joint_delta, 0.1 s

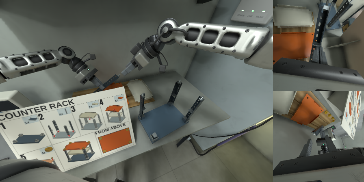R joints 100 12 -93 82 -61 49 -27, 459 145 299, 0 71 -71, -100 0 0, 44. L joints 85 71 -92 90 127 -72 -64, 443 289 181, 1 -64 -77, -96 -21 16, 1. Torso joints 474. Base. Camera 120 19 511, 70 17 -69, 23 -97 0

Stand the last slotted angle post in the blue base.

R500500500500500500501500 L480485527498531507390499 B500500500
